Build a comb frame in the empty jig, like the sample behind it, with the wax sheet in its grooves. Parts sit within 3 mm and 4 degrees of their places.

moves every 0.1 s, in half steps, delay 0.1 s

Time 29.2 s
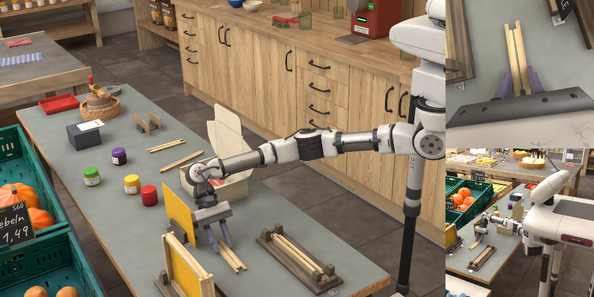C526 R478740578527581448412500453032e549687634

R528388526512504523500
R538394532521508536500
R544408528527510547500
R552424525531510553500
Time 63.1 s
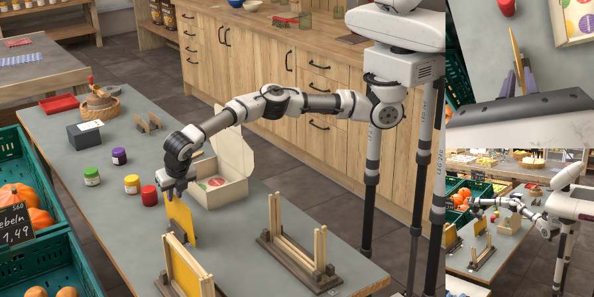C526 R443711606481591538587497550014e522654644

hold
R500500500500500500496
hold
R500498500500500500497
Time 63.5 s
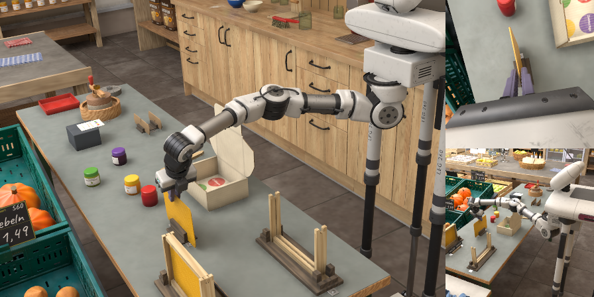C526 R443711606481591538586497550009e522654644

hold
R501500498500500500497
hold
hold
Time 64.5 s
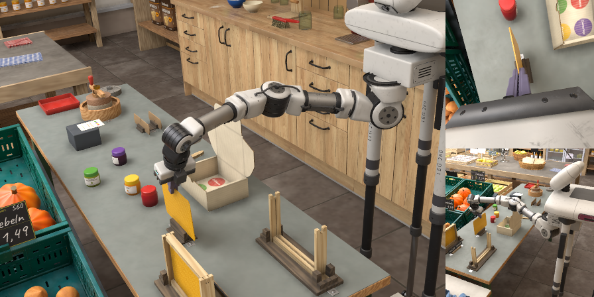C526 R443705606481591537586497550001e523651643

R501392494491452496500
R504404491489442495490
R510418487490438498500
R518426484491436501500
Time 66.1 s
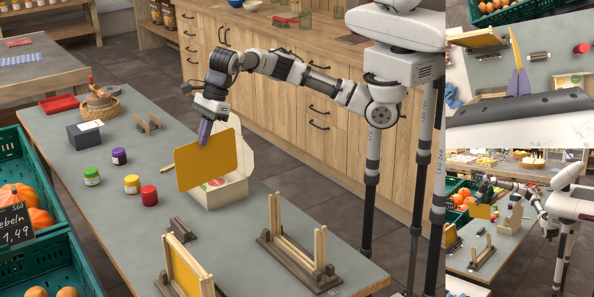C526 R469660589467592478444499583001e529636677

R562500468506436501500
R564502469504436500500
R563502470505436498500
R564502469505436498500
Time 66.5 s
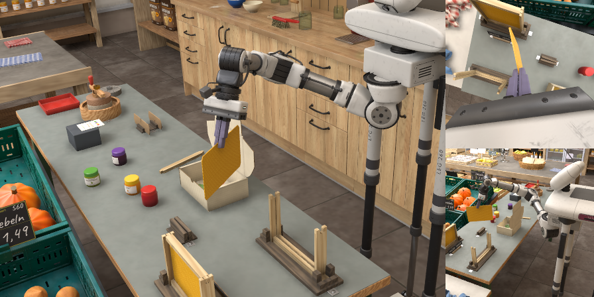C526 R482660582479593469411495545001e528639678

R568502468503436497500
R570504469500436496500
R573504468499436493500e489520480
R576506465497436492500e489520476
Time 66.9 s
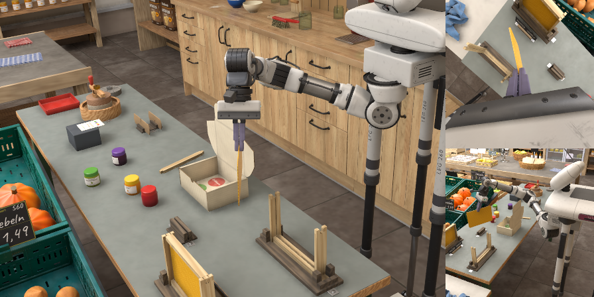C526 R496660576496593465400496502001e526642675

R584506462494436493500
R591508461492438494500
R600514454492450494500
R606516450493466495500
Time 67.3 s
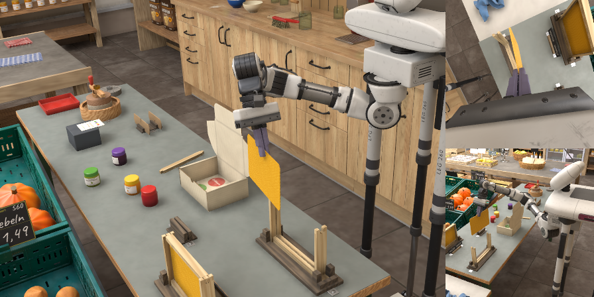C526 R513662568515592463408499460001e524647669

R596516454496482498500
R574514464498494499500
R540510483
R514504493
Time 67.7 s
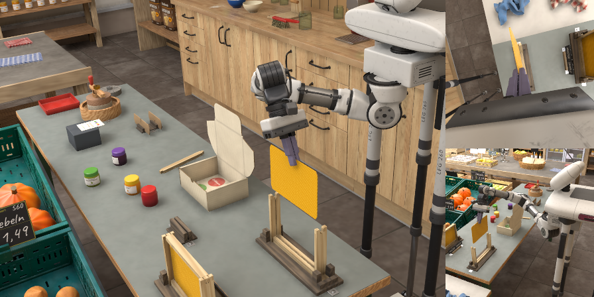C526 R531665560521591463414500450001e522650664

hold
hold
hold
R500510500
R499522502
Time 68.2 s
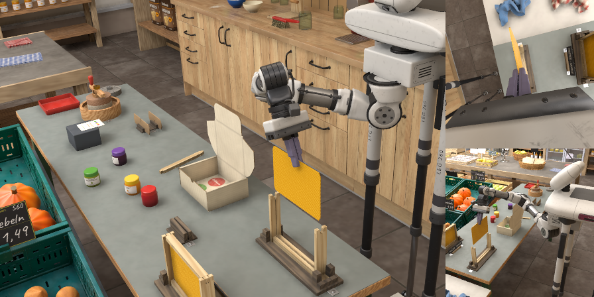C526 R532665560521591463413500450001e522650663

R499532502500502500500
R500532500
R500534500
R500534500
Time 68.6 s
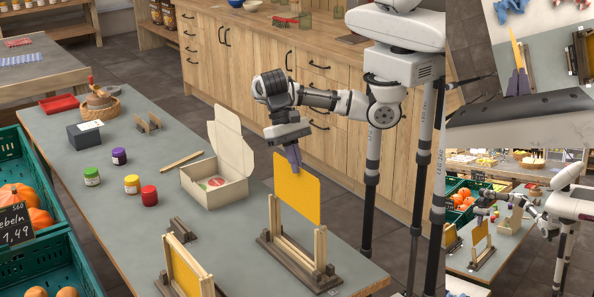C526 R532671560521591463413500451001e522653665

R500542500
R500550500
R499562502
R500568500
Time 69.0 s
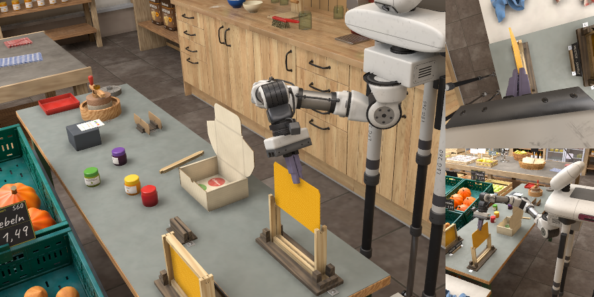C526 R532679560521591463413500451001e521657666

R500572500
R500572500
R499570502
R500564500
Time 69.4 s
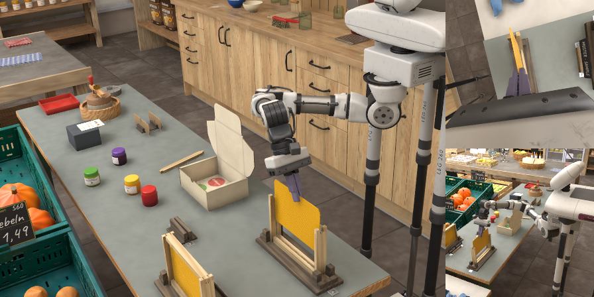C526 R531693560521591463413500451001e521665669

R500550500
R500538500
R500526500
R500518500
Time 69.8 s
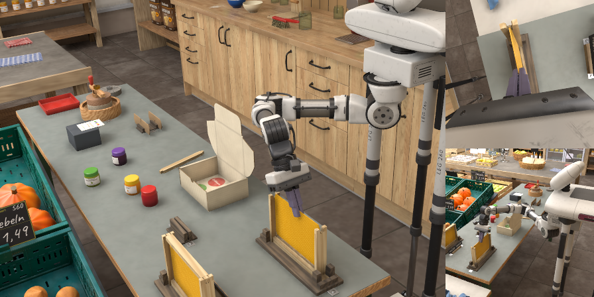C526 R532704560521591463413500451001e521670670

R500510500
hold
R499500502502500501504
R499500502500500500490
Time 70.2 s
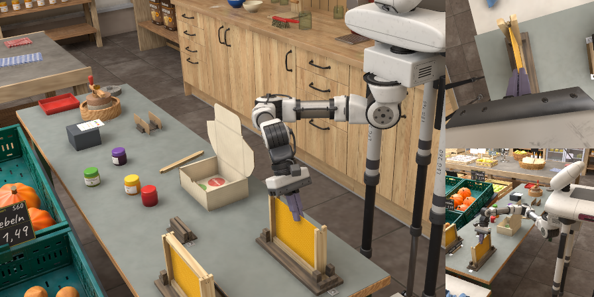C526 R532706560521591463413500451001e521672670

R500500500500500500500
hold
hold
hold
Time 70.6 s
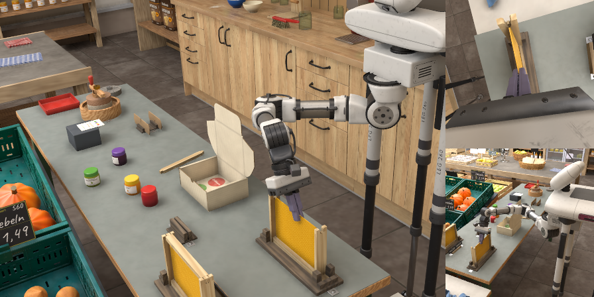C526 R532706560521591463413500451001e521672670

hold
R500500500500500500524
hold
hold
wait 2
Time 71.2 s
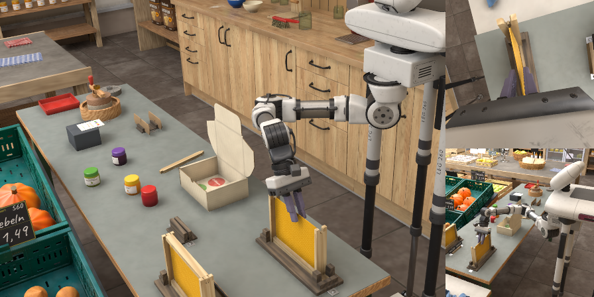C526 R532706560521591463413500451023e521672670

hold
hold
hold
hold
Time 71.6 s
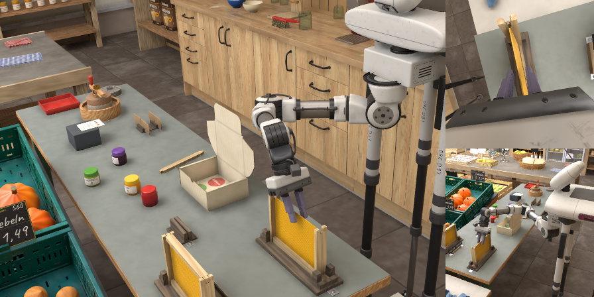C526 R532706560521591463413500451025e521672670

R492464508506504511521
R482430521511508524500
R459426554512514527500
R438450589507518520500
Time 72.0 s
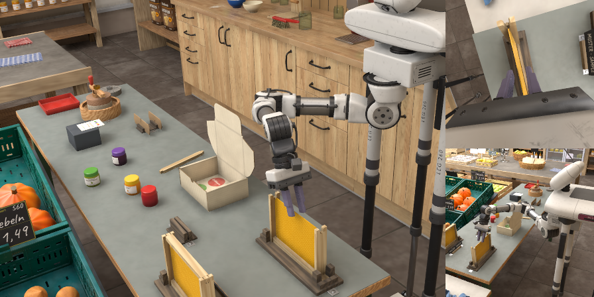C526 R530702561516592465412497452025e521664670

R419470611502520516500
R415478616499522517500
R416482614499524517500e540502600
R417484612498526514500
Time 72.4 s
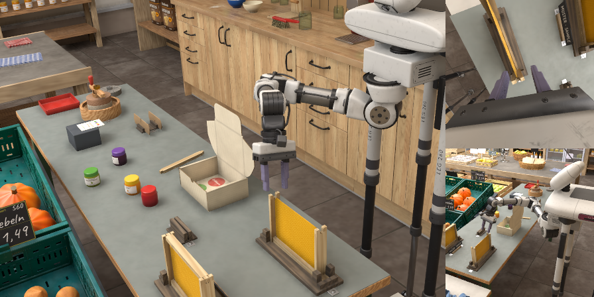C526 R516692581496595468408484465046e526658688

R412486612496526514500
R410488612496526514500
R411490610497528512500
R409494609499530508500
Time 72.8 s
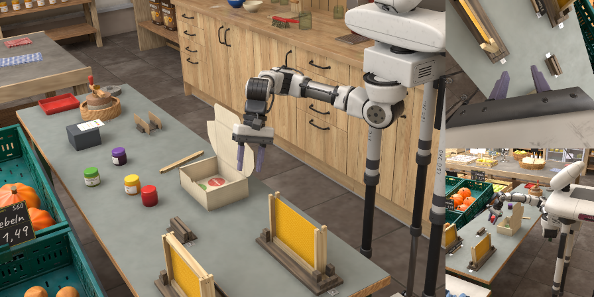C526 R498689603481593468405474482046e536660706

R408496608499530506500
R407498610499528502500
R411498610497528501500
R413498611498530499500
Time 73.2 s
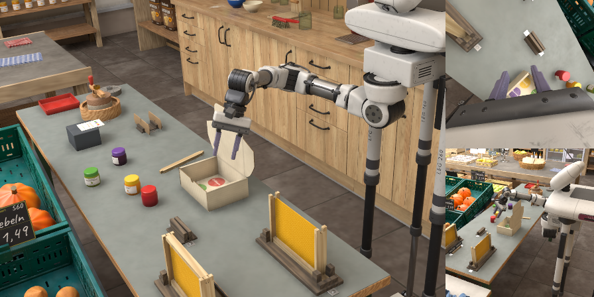C526 R482688623471591471405470499046e543661715

R417498612496530498500
R420498616494528498500
R425498618493528497500
R431498620492528494500
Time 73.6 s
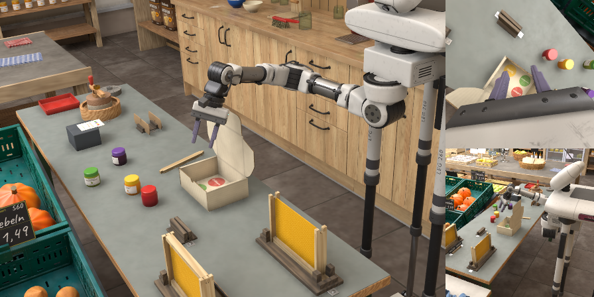C526 R465688645467591475406471519046e547662720

R436498623492528494500
R440498624492526494500
R445498627492526494500
R451500629490526493500
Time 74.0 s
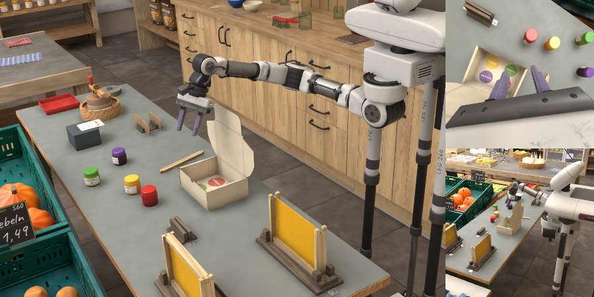C526 R449687673466591476411478540046e548662721

R455508629490524493500
R458520628490524493500
R464544619490522493500
R470568609490522493500
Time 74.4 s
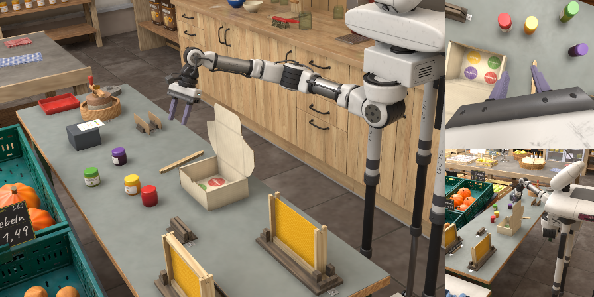C526 R440689699467591475419486556046e546662719

R479598585490520493500
R487618560489518495500
R496632533489516495500
R502632516490514498500
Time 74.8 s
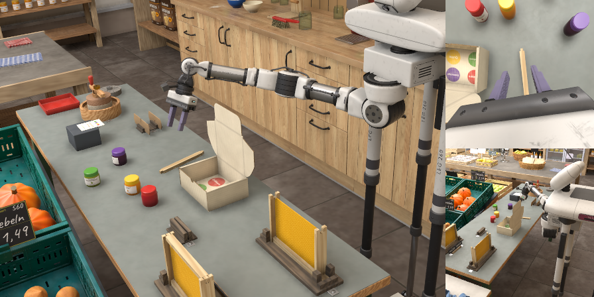C526 R435706717467590472427494568046e542668715

R505612504492510499500
R506584502496506498500
R504546502498504499500
hold
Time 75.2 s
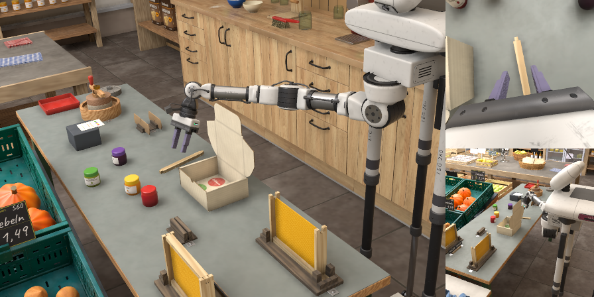C526 R436729719467589469432500573046e544680716

hold
hold
hold
R498524499
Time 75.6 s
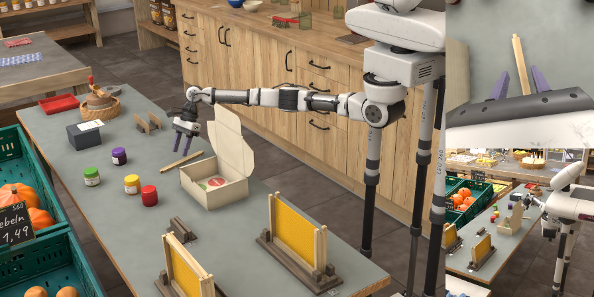C526 R436731719466589469433500574046e544682716

R497546501
R498554504
R498540504500500500460
R499522502500500500460
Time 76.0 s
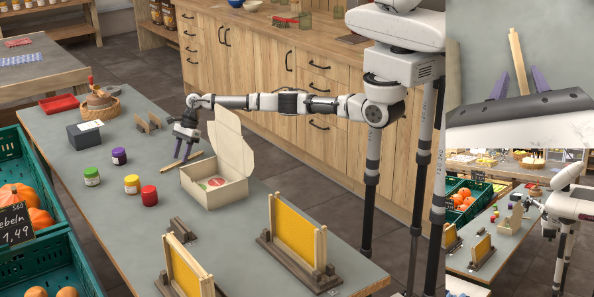C526 R436739719467589469432500574046e543685715

R500510500500500500460
hold
R500502500500500500469
hold
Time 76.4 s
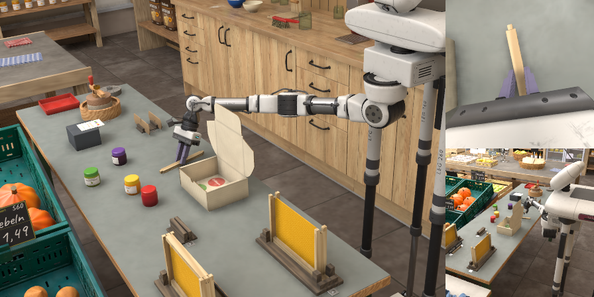C526 R436741719467589469432500574019e543686714

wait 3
R498462499500498500500
R496422500502496501500
R494380499506492502500
R497368497509488504500
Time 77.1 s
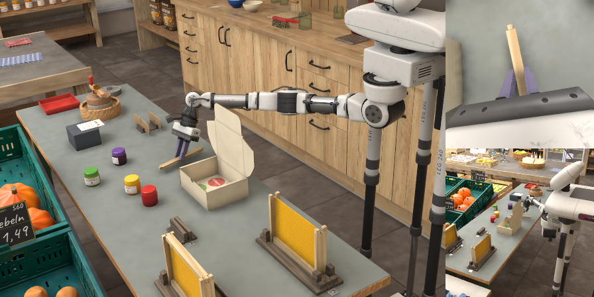C526 R435734719467589469432500573019e543682715

R497362486512484503500
R503368473512482503500
R509380443509482504500e508454506
R517396420508480506500
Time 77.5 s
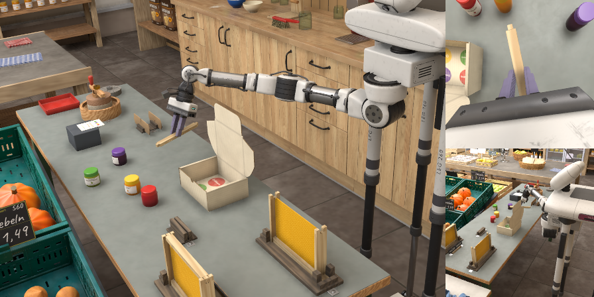C526 R435708717468591473425493565019e542669714

R525422397509478508500
R531446383509478508500
R536472372508476506500
R539486369508474506500
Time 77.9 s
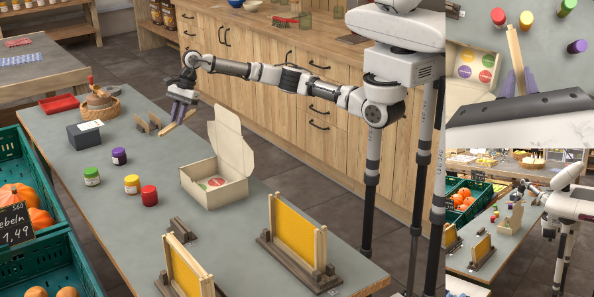C526 R440691698466591474417484553019e546664719

R544496367508474506500
R550498369508474508500
R557498372507472505500
R563498375505470504500
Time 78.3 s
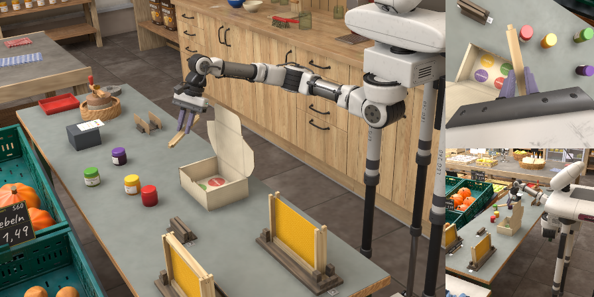C526 R449689672467591474410477537019e547664720

R570498378505470504500
R576496380503470503500
R580496384501470503500
R584496386500470500500e483508484
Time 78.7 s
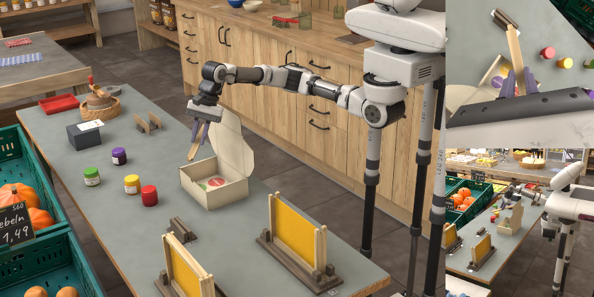C526 R463688647469591471405473517019e547664719

R590498388498470499500
R593498390497470497500
R594500393496470494500
R595500391496470489500
